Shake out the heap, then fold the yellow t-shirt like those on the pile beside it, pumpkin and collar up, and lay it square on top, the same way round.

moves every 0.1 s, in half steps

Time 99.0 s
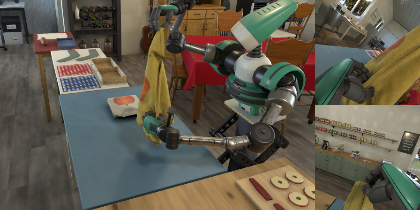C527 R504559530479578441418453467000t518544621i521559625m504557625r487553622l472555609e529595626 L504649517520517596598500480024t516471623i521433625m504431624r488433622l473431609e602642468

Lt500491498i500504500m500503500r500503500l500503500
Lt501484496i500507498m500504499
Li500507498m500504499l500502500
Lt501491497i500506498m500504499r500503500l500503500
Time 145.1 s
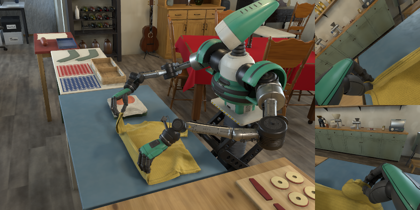C527 R461667547512579439408486463000t517544622i521559625m504557625r487552622l472555609e525647657 L495682466486599494592515537000t514461626i524451625m504449627r487453622l472451610e607628454

R555506521502482508500 L525502510496500509500
R553512519503482510500 L525506510496500507500
R551516520507482511500 L523508510498500507500
R548522518509482510500 L523510508498500507500
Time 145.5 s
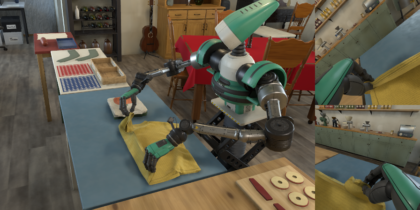C527 R474669552514581443416480450000t517544622i521559625m504557625r487552622l472555609e529646665 L501683469480598491590522537000t514461626i524451625m504449627r487453622l472451610e613629453

R548528516509482510500 L521512509496500509500
R545532515507480513500 L521514509496500509500
R541536516507480513500 L519516508496500509500
R537540515507482513500 L518518506498500509500
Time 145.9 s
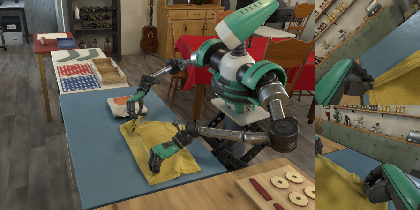C527 R483676556514586450425477438000t517544622i521559625m504557625r487552622l472555609e533644670 L504685470473596489589529536000t514461626i524451625m504449627r487453622l472451610e617630453

R534544512509482512500 L516520506496500509500
R529548509509482512500 L514520507496500509500
R523546508509482510500 L512520505496500507500
R519542508506484509500 L509518504498500507500e506502500
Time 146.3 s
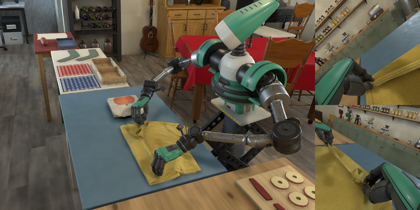C527 R488684558513589456434475429000t518544622i521559625m504557625r487552622l472555609e535644673 L507689471468594487587535536000t514461626i524451625m504449627r487453622l472451610e620632453

R514532505504488507500 L507514504
R509518504503494503500 L505508503499500502500
hold
hold
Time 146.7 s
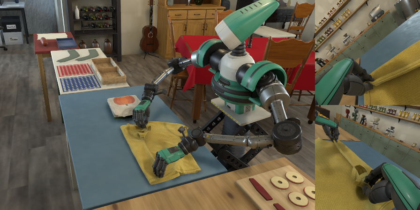C527 R491690559512591460440475424000t518544622i521559625m504557625r487552622l472555609e535644673 L508691472465593486586538535000t514461626i524451625m504449627r487453622l472451610e621632453

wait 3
R502500499 L502500501
L504500501
Rt499507498i499491498m500497499r500501500l500501500 L506500500t503481493i496508497m500505497r500498500l500497500
R502500499t498497501i500497499m500501500r500506500l500505500 L509500502t502490497i497504499m500503498r500496500l500496500
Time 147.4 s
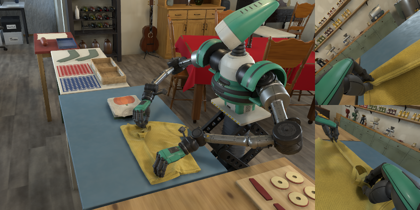C527 R491690559512591460440475424000t517544622i521559625m504557625r487553622l472555609e535644673 L509692472465593486586537535000t513461626i524451625m504449627r487453622l472451609e621632453

R504500501t498491503i500501500m500503501r500508500l500506500 L509500502t502502499i498492501m500495499r501494499l500490500
Rt498490502m500503500l500506500 L507500502t502497499i498498500m500500499r500496500l500496500
R504498501t498488501i500506500m500506500r500506500l500507500 L504498501t503502499i498492499m500494499r500492500l500495500
R506498500t499496500i500502500m500502500r500502500l500503500 L505498503t503498499i499494499m500499500r500497500l500499500
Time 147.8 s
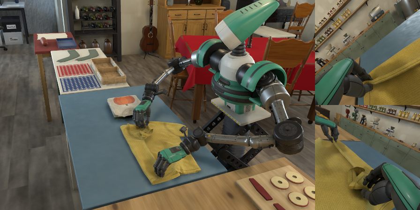C527 R492690559512591460440474424009t515535624i521559625m504559625r487560622l472561609e536644673 L510692472465593486586537535000t513462625i521448626m504446626r488447621l472444609e622631453

R507500502t500494500i500506500m500506500r500506500l500506500 L507498502t503505499i499488497m500494500r500493500l500494500
R507500502t500498500i500503500m500503500r500503500l500503500 L507498502t500502500i500495500m500499500r500498500l500497500
R507498502t500493500i500507500m500507500r500507500l500507500 L506498500t499507500i500494501m500493500r500493500l500493500
R506498500 L505498503t499511500i501493501m500489500r500490500l500490500
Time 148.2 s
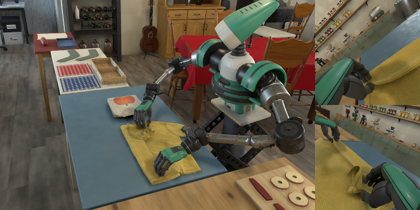C527 R493690559512591460440474424022t515528624i521565625m504566625r487566622l472568609e536644674 L511691473465593486586537535010t516465624i520438625m504441625r488441621l472439610e623631453

R504500501 Li501493500r500490500l500490500
hold
Li500498500
Lr500499500l500499500
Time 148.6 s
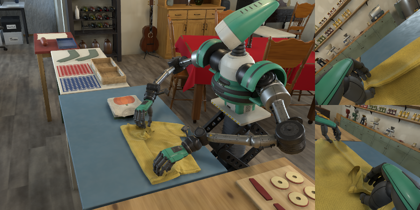C527 R494690559512591460440474424030t515524624i521569625m504569625r487570622l472572609e536644674 L512691473465593486586537535029t515475624i521431625m504431625r488431622l472429610e623631453

R502498499t500499500i500501500m500501500r500501500l500501500 L502498499t500502500i500498500m500498500r500498500l500498500
R511494501502500499500 L509496502502500499500
R519492503502500501500t500497500i500503500m500503500r500503500l500503500 L516492506501500498500t500503500i500497500m500497500r500497500l500497500
R530488503504500501500 L523488508503500495500t500503500
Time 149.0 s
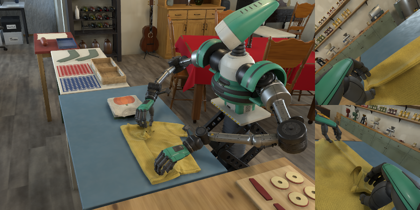C527 R496689560512591461440475424034t514523624i521571625m504571625r487572622l472574609e537643675 L514690474467593486586536535034t515477624i521429625m504428625r488428622l472426610e625630453

R536486503506500500500t501497500i500503500m500503500r500503500l500503500 L525486510502500493500t500503500i500497500m500497500r500497500l500497500
R536482503508500500500t501497500i500503500m500503500r500503500l500503500 L526482512504500491500t500503500l500497500
R532480504508498498500 L526478512506500490500t500503500i500498500m500498500r500498500
R523472502508496498500 L523470508508502490500
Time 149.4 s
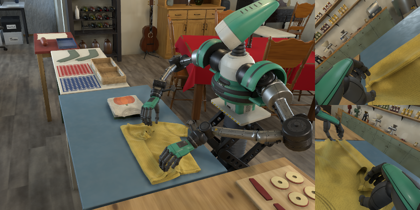C527 R502686561512593465440479422040t515520624i521574625m504574625r487575622l472577609e538641677 L519687476471595489588531536039t515480624i521426625m504426625r487426622l472423610e628627452

R517468502510494497500t500498500i500501500m500501500r500501500l500501500 L520466505508502490500i500498500m500498500r500498500l500499500
R513464503510492497500 L516460506510502489500i500499500r500499500
R509464504510492497500i500501500m500501500r500501500l500501500 L516460506510500489500t500501500i500499500r500499500l500499500
R509462504510492497500 L516458504510500489500
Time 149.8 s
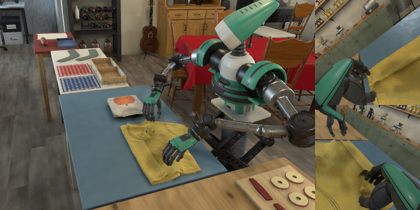C527 R506678562515595473444486418042t515518624i521575625m504576625r487576622l472578609e536639677 L523679478479598496590521538042t515482624i521425625m504424626r487424622l472422610e631622451

R509462504509492496500t500499500i500501500m500501500r500501500l500501500 L516460506510502489500t500501500i500499500m500499500r500499500l500498500
R507464502509492496500l500501500 L514460505510502489500
R507466502510492497500i500501500m500501500r500501500l500501500 L514462505510502489500t500501500i500499500r500499500
R507470502508492498500 L511468503508500492500
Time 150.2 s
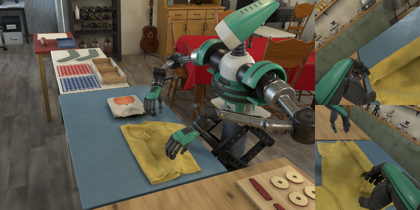C527 R507671563519596481449493414044t515517624i521576625m504577625r487577622l472579609e533637675 L526671479486599503592512538044t515482624i521424625m504423626r487423622l472421610e633619451

R507476502506494498500 L509474502507500494500
R502486501 L505484503
L502492501
R500500500 L502500499499500498500
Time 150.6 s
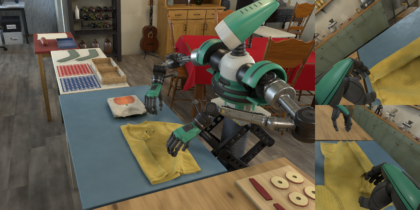C527 R508668563519597483451494413044t515517624i521576625m504577625r487577622l472579609e532636674 L527668479488599505592509538044t515483624i521423625m504423626r487423622l472421610e634617451

hold
L500500500
B499500500
B490500500
B475500499
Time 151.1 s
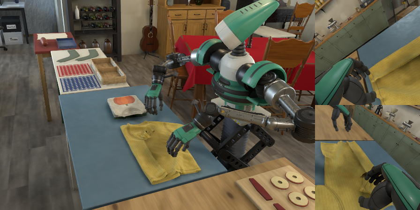C527 R508669563520597483451495413044t515517624i521576625m504577625r487577622l472579609e533637674 L528668479489599505592508538044t515483624i521423625m504423626r487423622l472421610e635617452

B461500498
B454500498
B456500498
B467500498
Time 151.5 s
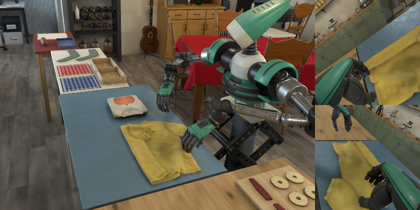C527 R526668571519597482450494414044t515517624i521576625m504577625r487577622l472579609e549636681 L545668487488599505592509537044t515483624i521423625m504423626r487423622l472421610e650617458

B484500499
R488506495501500498500
hold
hold
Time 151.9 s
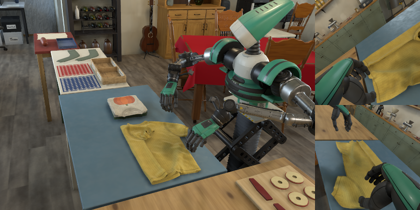C527 R528669572519597483450495414044t515517624i521576625m504577625r487577622l472579609e553637683 L547669488489599505592509537044t515483624i521423625m504423626r487423622l472421610e654618460

hold
hold
hold
hold
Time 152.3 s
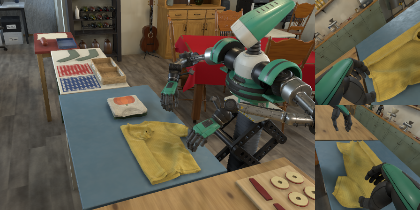C527 R529668572519597483450495414044t515517624i521576625m504577625r487577622l472579609e553637683 L548668489489599505592509537044t515483624i521423625m504423626r487423622l472421610e654617460

R502512501501496504500 L500512500
R510522506503490510500m500499500 L507522502498500499500l500501500
R515532509505484517500 L509534504493500498500
R515538511506482521500t500501500r500499500l500499500 L509540504493498498500m500501499r500501500
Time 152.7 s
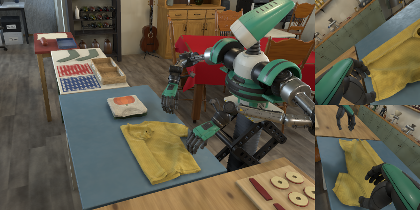C527 R530672573514598486456493411044t515517624i521576625m504576625r487577622l472579609e554637684 L548672489490599503592509537044t515483624i521423625m504423626r487423622l472421610e654618460

R515546511506480521500i500499500 L509546502493498498500t500499500i500501500
R515548511508480521500 L509548502493498498500m500501500
R513548509507482519500 L509548504493500498500
R510548508504486515500 L507550504495500497500
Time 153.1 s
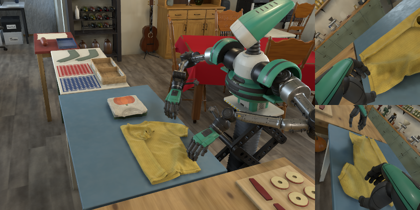C527 R532682575501600491470492405043t515518624i521576625m504576625r487576622l472578609e556638686 L550682489492600498592508538043t515482624i521424625m504424625r487424622l472421610e652621460

R505550505 L504548501
R502548501 L502546499
R502540499 L500540500
R502532501 L500532500
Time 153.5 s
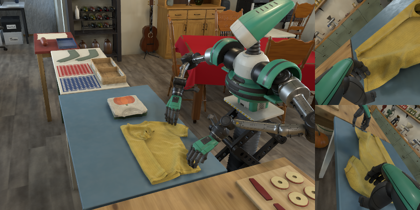C527 R533692576498600492473492404043t515518624i521576625m504576625r487576622l472578609e558640686 L551692489492600497592508537043t515482624i521424625m504425625r487424622l472421610e651625460

R500518500 L500518500
R500506500
hold
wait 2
R500500500 L500500500
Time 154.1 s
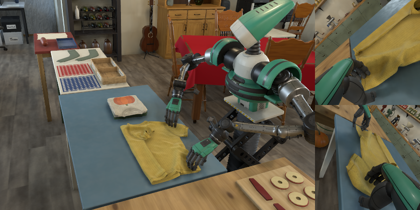C527 R533694576498600492473491404043t515518624i521576625m504576625r487576622l472578609e559641686 L551694489492600497592508537043t515482624i521424625m504425625r487424622l472421610e650626460

R500502500 L500502500
hold
R500502500 L500502500
R500502500 L500502500
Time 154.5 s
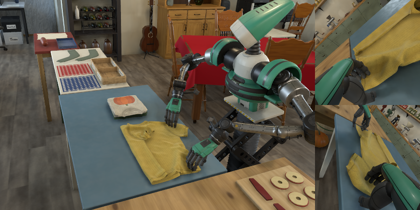C527 R533695576498600492473491404043t515518624i521576625m504576625r487576622l472578609e559641686 L551695489492600497592508538043t515482624i521424625m504425625r487424622l472421610e650626460

L500504500
R500502500
L502504499
Rt500500501 Lt501500501
hold
Rt500499501 L500504500
R500504500
Rt500502500i500499500m500499500r500498500l500498500 L500504500t500498500r500505500l500504500
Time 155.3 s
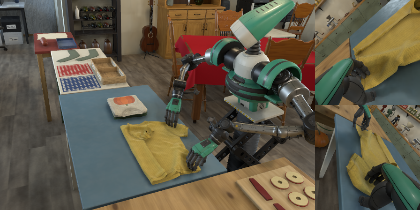C527 R533695576498600492473491404042t515518625i521576625m504576625r487576622l472578609e559641685 L551695489492600497592508537042t515481625i521424625m504425625r487424622l472421610e650626460

R500502500t501509498i500496499m500497499 Lt501492499i500504500m501502500r500503500l500503500
Rt501514497i499493499m500496499r500496500l500496500 L500502500t501486497i500507499m501504499r500503500l500504500
Rt502520496i499490499m500495499 Lt502480495i499510498m500506498r500503500l500504500
Rt501515496i500492499m500495499r500494500l500495500 Lt501483496i499509499m500506499r500505500l500505500
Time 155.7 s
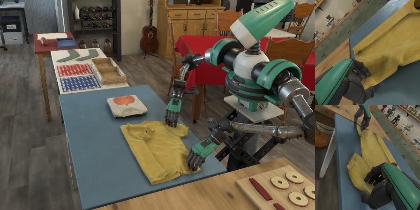C527 R533695576498600492473492404024t516532622i521569624m504572624r487573622l472574609e559641685 L551695489493600497592508537023t516468622i521431624m504428624r487428622l472426610e650626460

Rt499491502i500503501m500499501r500499500l500499500 Lt499509502i500497501m500500501r500501500l500500499
R500500500t498489503i500504501m500502501r500497500l500497500 Lt499512504i501495502r500501500l500501500
R500502500t499496502i500500501m500501501r500496500l500495500 L500502500t499505502i500499500m500500501r500504500l500504500
Rt500496501i500500501m500499500r500499500l500499500 L500504500t501491498i500506499m500503499
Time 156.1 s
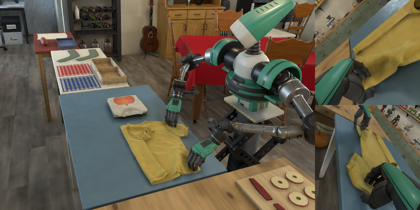C527 R533695576498600492473491404027t515528624i521569625m504571625r487569622l472570609e559641685 L551695489492600497592508537028t515473624i521430625m504429625r487431622l472429609e650626460

R500504500t500496501r500501500 Lt500504501i500501500m500502500r500499500l500499500
Rt500497501i501500500r500500499l500500499 Lt500503501i500498501r500499500l501500500
Rt500502500i500497499r500495500l500496500 Lt500499500i500500501m500501500r500502500l500503500
R501502502t501507499i500494499m500498500 Lt500492498i500505499m500503499r500504500
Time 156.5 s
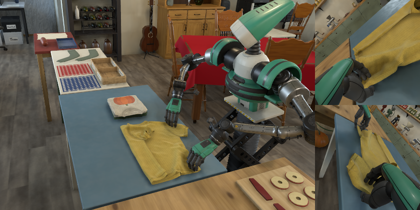C527 R533695576498600492473491404025t515528624i521568625m504570625r487567621l472569609e559641685 L551695489492600497592508537022t516469623i521432625m504431625r487433622l473431609e650626460

Rt501511497i499493498m500497499l500497500 Lr500504500
Rt501512497i500493498m500497499r500498500l500498500 Lt501488497i500507498m500504499l500502500
Rt501513496i500493498m500496499r500498500l500498500 Lr500502500
R500500500t501508498l500498500 L500502500l500502500
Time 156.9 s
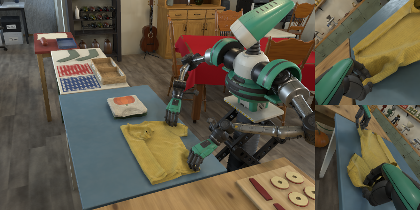C527 R533695576498600492473492404007t516541621i521559623m504566624r487563622l472565609e559641685 L551696489492600497592508537005t516457621i521439624m504436624r487437622l472435609e650626460

Rt500503499r500498500l500498500 Lt500500501i500501500r500502500l500502500
R500502500t499498501i500499500r500498500l500497500 Lt499504502i500500501m500501501r500502500l500502500
Rt499496502i500500501m500500501r500498500 Lt499505502i500499501m500500501r500502500
R500502500t499494502i500501501 Lt499505502m500501501r500502500l500502500
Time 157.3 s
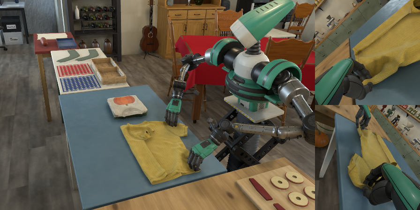C527 R533696576498600491473491404005t516542621i521558624m504564624r487561622l472562609e559642685 L551696489492600497592509537007t516460622i521440624m504436624r487439622l472437609e650626461

R500502500t499494502i500502501r500499500l500499500 Lr500502500l500502500
Rr500498500l500499500 Lt500503501r500502500
Rt500496502 Lt500503501l500501500
Ri500502501r500499500 Lt500504501
Rt500494502i500502501r500502500l500502500 Lt500506501i500498500r500498500l500498500
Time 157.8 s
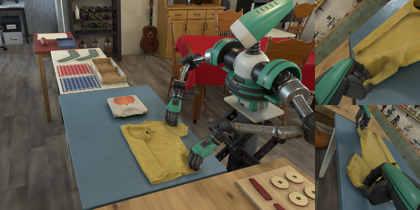C527 R533695576498600491473491404009t515538623i521560625m504564625r487559622l472561609e559642685 L551695489492600497592509537008t516461623i521439625m504437625r487442622l472439609e650626460

Rt500495502i500503501r500503500 Lt499507502i500500501m500502501r500497500l500497500
R500502500t500501500i500498500m500499500r500499500l500499500 Lt499508502i500500501r500497500
Rt501507498i500495499m500497500 Lt500501500i500499500m499500500r500501500l500502500
Rt501508497i500494498m500497499 L502502501t500494499i500503499m500502499r500504500l500504500
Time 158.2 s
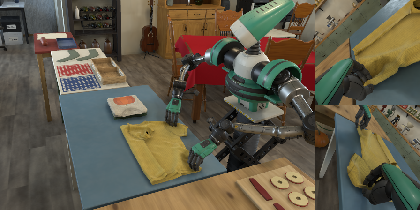C527 R533695576498600491473491404004t516541622i521558625m504563625r487558622l472561609e559642685 L551695489492600497592509537010t515464623i521439625m504438625r487440622l472438609e650626460

Rt501513495i500493497m500496498r500498500l500498500 Lt501488496i500506498m500503498
Ri500493498m500496499 Lt502483494i500508497m500505498
Rt501510496 L500502500i500507498
Rt501510496i499493498
Rt501511496i499492497l500499500
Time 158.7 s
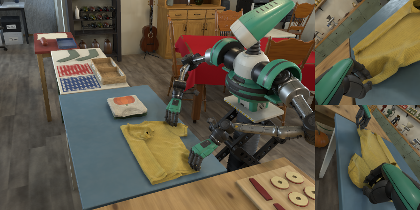C527 R533695576498600491473491404000t516544622i521558625m504561624r487557622l472558609e559642685 L551695489492600497592508537000t516456622i521441624m504441624r487443622l472441609e650626460

Rm501497499r500499500 Lt501489496r500501500l500501500
hold
Rt501511495 Li499508497m501503499
Lt501489495l500501500
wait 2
R500498500 L502498499
R500492500 L502492499
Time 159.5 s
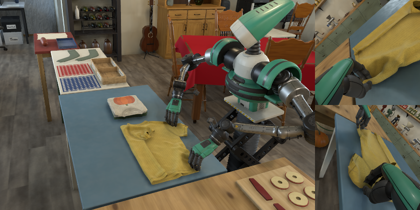C527 R533695576498600491473491404000t516544622i521558625m505560624r487556622l472558609e559642685 L551695489492600497592508537000t516456622i521441625m505442624r488444622l472442609e650626460

R498486501 L504486501
R498482501 L507484502
R498480501499500498500 L509482502499498502500
R498480501497502495500 L511482501497498505500
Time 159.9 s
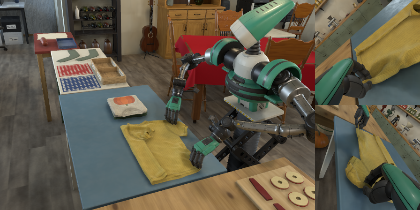C527 R533692576499600491473491404000t516544621i521558625m505560624r487556622l472558609e558640686 L552692490491600497592510538000t516456622i521441625m505442624r488444622l472442609e652625460

R496480501496502493500 L511486503497500505500
R496480499496502493500 L512488505497500505500
R496484499496502493500 L509490504497500505500
R496488499497502495500 L509492502
